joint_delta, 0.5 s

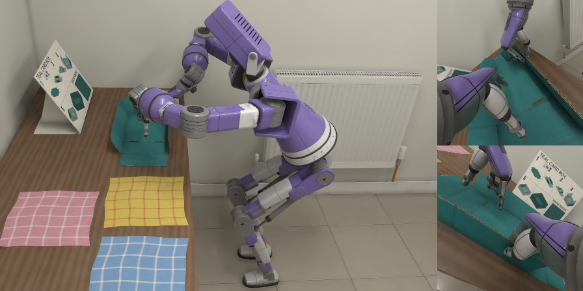R joints -39 128 73 139 55 -80 94, 461 -131 59, 1 0 -100, 100 -3 1, 0, tips 15 36 123, 20 48 125, 3 49 124, -13 49 121. L joints 132 29 -97 84 120 -58 -43, 554 -4 74, 0 0 -100, 1 100 0, 72, tips 16 13 123, 16 -105 124, 6 -43 74, -10 -40 66. Torso joints 267. Base. Camera 471 1662 1051, -11 -84 -54, -99 9 6

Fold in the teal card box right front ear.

R495502495499493500503500t504529487i499483492m502492496r501497498 L518516503489497495534499t500500500i500500500m500500500r500499499 B500500500
